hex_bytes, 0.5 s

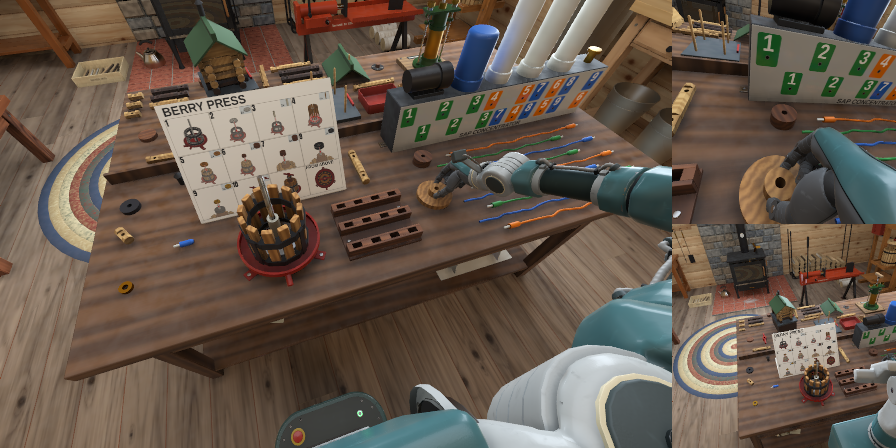R 285 590 541, -40 91 8, 20 0 98, 18, tips 15 23 124, 15 70 125, 6 43 70, -10 40 62, -21 39 56. Base. Camera 631, 0 82 58, 100 0 0

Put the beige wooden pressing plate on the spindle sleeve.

C395CC6828AF7FD682F6E8008008008008008007FF8017DD80280A7DA7F280E7E2800800800
